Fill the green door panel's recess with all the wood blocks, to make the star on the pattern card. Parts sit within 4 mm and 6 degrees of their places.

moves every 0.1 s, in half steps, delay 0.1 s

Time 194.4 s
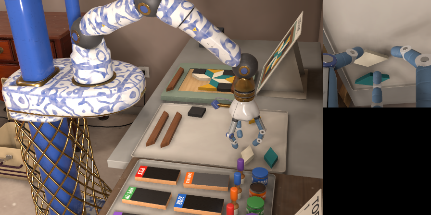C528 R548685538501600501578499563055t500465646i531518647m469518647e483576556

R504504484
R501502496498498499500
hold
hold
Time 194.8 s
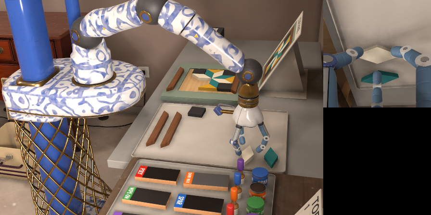C528 R549687533500600500576500565055t500465646i531518647m469518647e484580554

R502510501
R502520501
R502524501
R501522503
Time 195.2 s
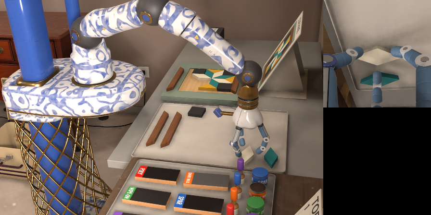C528 R549689533500600500576500565055t500465646i531518647m469518647e484581554

R499518502
R500510500t500502500i497499500m502498500
Rt500505500i495497500m504497500
Rm504497500
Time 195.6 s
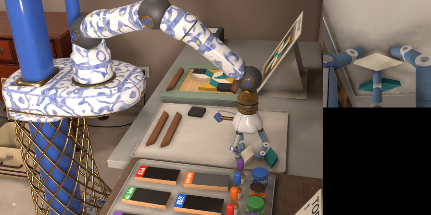C528 R549693533500600500576500565055t500465646i531517647m470518647e485583554

Rt500505500i495497500m505498500
Rt500505500i495498500m505498500
Rt500501500i497499499m502499499
R500496500t500502499i496498498m504497498
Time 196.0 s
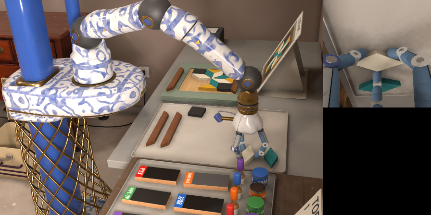C528 R549693533500600500576500565043t500471647i526514647m474515647e485583554

R500482500
R499468504
R496462516500502500500m504498499
R493464530
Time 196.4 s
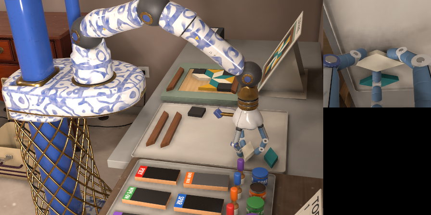C528 R549688534501600500576500565043t500471646i525514646m474514646e484581555

R489464553500504500500
R483466579500506500500
R479472603500508500500
R475478619502508501500
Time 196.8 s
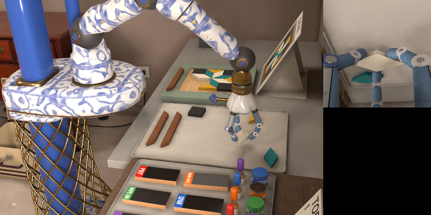C528 R546681546501600499578500562043t500471646i525514646m474514646e482570560

R473488624502508501500
R473496624502510501500
R472498626501510503500
R472498626501508503500
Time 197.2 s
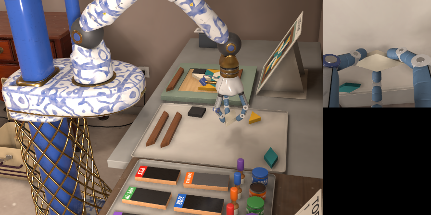C528 R540679573501600500582499557043t500471646i525514646m474514646e482559573

R472500626502508501500
R475500625502510501500
R475500625502510501500
R475500625500508500500
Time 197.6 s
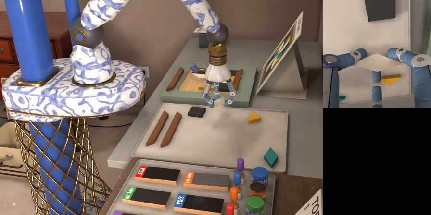C528 R534679599501600500586500551043t500471646i525514646m474514646e483553588

R472500626500508500500
R474498627502510501500e501494566
R473500624502510501500
R473500622502508501500
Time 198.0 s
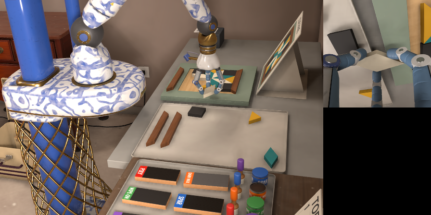C528 R528679626500600500589500545043t500471646i525514646m474514646e484550604

R474506627502508501500i497500499
R475512623502508501500
R477518607500508500500
R480518587501506498500
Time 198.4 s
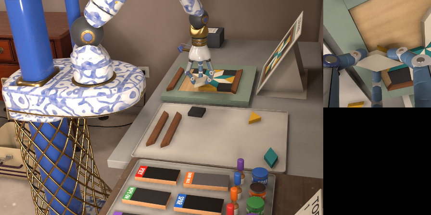C528 R522681652500600500592500539043t500471646i525514646m474515646e484552620

R486516559503504499500
R493508536
R496504516502502501500
hold
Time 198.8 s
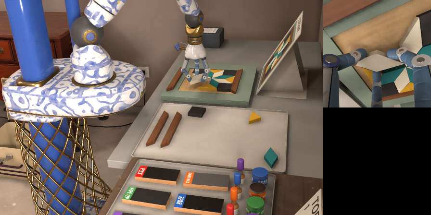C528 R519684664500600500593500537043t500471646i525514646m474515646e484555630

hold
hold
hold
R500508500
R500518500500498500500i498500500m505498499
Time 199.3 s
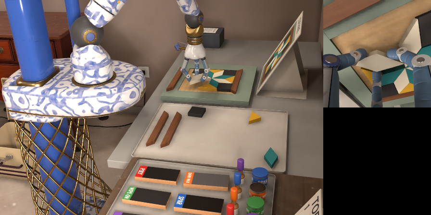C528 R519684664500600501593500536043t500471646i525514646m474515646e484555630

R500522500
R500520500
R500514500
R500508500m504498499
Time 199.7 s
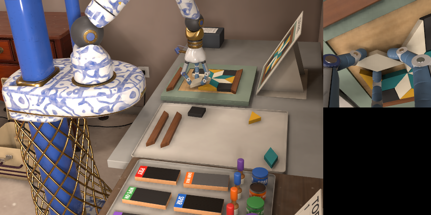C528 R519688664500600501593500537043t500471646i525514647m474515647e486558631

Rt500501500i499500500m501499500
Rt500499500i501500500m499500500
Rt500498500i501501500m499501500
Rt500497500i502501500m498501500
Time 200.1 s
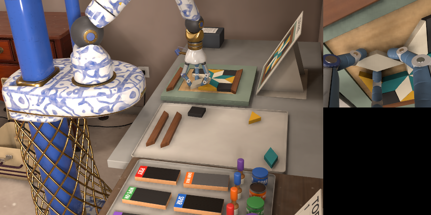C528 R519689664500600501593500537044t500471646i526514647m473515647e486559631

hold
R500498500t500499500i502501500
R500488500
R496478499498506499500t500502501i497499500m503498500
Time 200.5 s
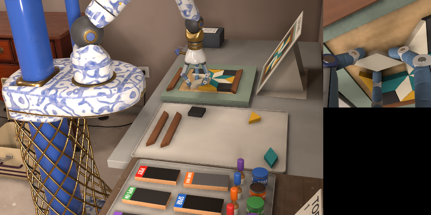C528 R519689664500600501593500537049t500468646i528515647m472516647e486558631

R477480498500540500500t500508501i495498500m505497500
R456488497500576500500t500505500m505497500
R451494494500588500500t500506500i495497500m505497500
R455500494500578500500t500504500i495497500m505497500
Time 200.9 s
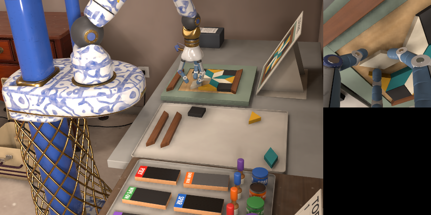C528 R514686663500600500600499510039t500474647i524514647m475514647e481554634

R474508497500548500500t500503499i497498499m504498499
R492514499500518500500t500505498i495497498m506497498
R503512499t500501500i499499500m501500500
R510508497
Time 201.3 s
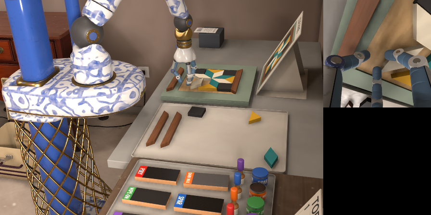C528 R508687662501600500596499472029t500478646i519511646m481511646e477553638

R515504495
R522500493500500500500t500499500
R526498493
R524500494
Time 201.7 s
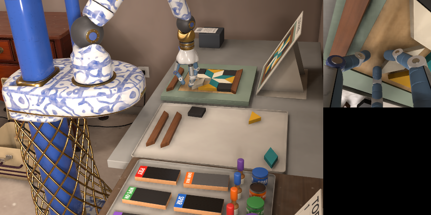C528 R512688662501600500596499472029t500478647i519511647m481511647e479554637

R524500494
R524500494
R517498496
R507498498
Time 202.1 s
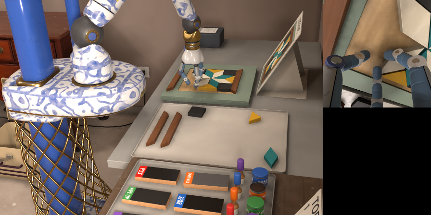C528 R517688660501600500596500472029t500477647i519511647m481511647e481556636

hold
R500500500
hold
R500500500
hold
R497496501
R493492502
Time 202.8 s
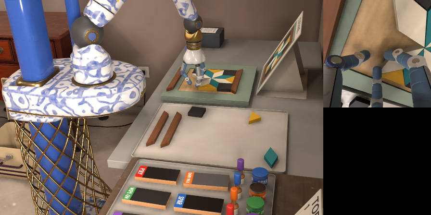C528 R518688660501600500596499473029t500477647i519511647m481511647e482556635

R493484502
R498478499t500497500i502502500m497501500
R504472489t500492500i507505500m493504500
R510470472t500487500i511507500m489506500
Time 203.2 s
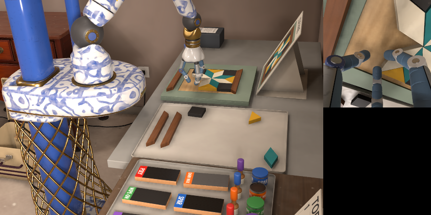C528 R517685660501600500596499473030t500477647i520511647m480512647e480554635

R517474449t500490500
R527480427i506503500
R534490404499498502500
R539496389
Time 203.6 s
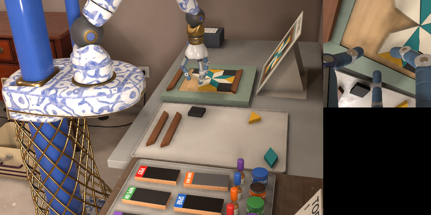C528 R521680651501600500596499473054t500465647i530518647m470517647e479550627

R541498385500498500500
R541500385500496500500
R541500385
R543500386498498499500
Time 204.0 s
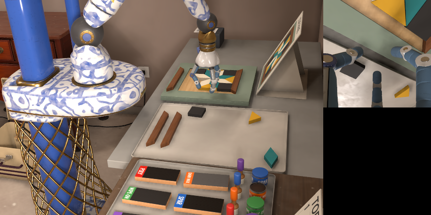C528 R529679627500600501597500475055t500464647i531518647m469518647e483550613

R542500383498498499500
R542500383e512520428
R542500383498498499500
R542498381
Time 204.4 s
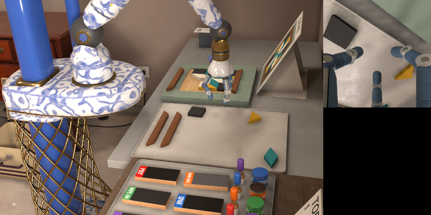C528 R539679603500600500597500476056t500464647i531518647m469518647e486554598

R543498384500498500500
R543500384500496500500
R542500383
R541500385499498497500
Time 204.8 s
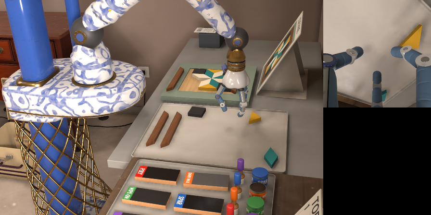C528 R548679578500600501598500478056t500464647i531518647m469518647e489561584

R543502386499498497500
R543508384498498499500
R543520384498498499500
R542530388
